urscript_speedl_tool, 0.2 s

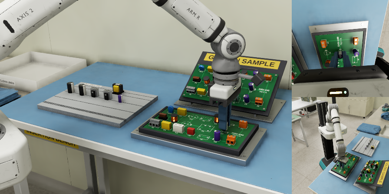R 190 494 966, -1 100 0, -51 -1 -86, 15. Base. Camera 553, -2 39 92, 100 5 0

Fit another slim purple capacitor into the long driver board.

speedl(in_tool([-0.005, 0.001, 0.012, 0.00, 0.00, 0.00]), a=5)
rq_move(255)
set_base([0.000, 0.000, 0.00])
